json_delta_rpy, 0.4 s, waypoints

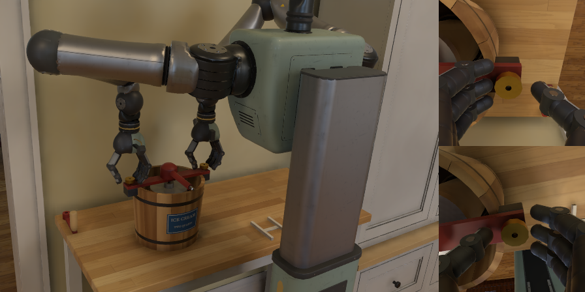R 385 43 230, 0 0 -100, -10 -99 0, 40, tips 0 -30 145, 23 28 146, 0 28 147, -23 28 146. L 384 303 231, 0 2 -100, 6 100 2, 41, tips 0 30 145, 23 -28 146, 0 -28 147, -23 -28 147. Base. Camera -790 783 806, 78 -53 -35, -54 -84 6

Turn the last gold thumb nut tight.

{"right": {"position": {"x": -2.0, "y": -0.6, "z": 0.6}, "rotation": {"roll": -0.2, "pitch": -0.1, "yaw": 53.7}, "thumb": {"thumb_x": 0.0, "thumb_y": -0.1, "thumb_z": -0.1}, "index": {"index_x": 0.0, "index_y": -0.7, "index_z": 0.0}, "middle": {"middle_x": 0.0, "middle_y": 0.2, "middle_z": 0.0}, "ring": {"ring_x": 0.0, "ring_y": -0.7, "ring_z": 0.1}}, "left": {"position": {"x": -3.0, "y": -1.2, "z": 0.2}, "rotation": {"roll": -0.5, "pitch": -0.6, "yaw": 54.2}, "grip": 0.33, "thumb": {"thumb_x": 0.0, "thumb_y": 0.1, "thumb_z": -0.1}, "index": {"index_x": 0.0, "index_y": 0.4, "index_z": 0.1}, "middle": {"middle_x": 0.0, "middle_y": -0.6, "middle_z": -0.2}, "ring": {"ring_x": 0.0, "ring_y": 0.8, "ring_z": -0.2}}}
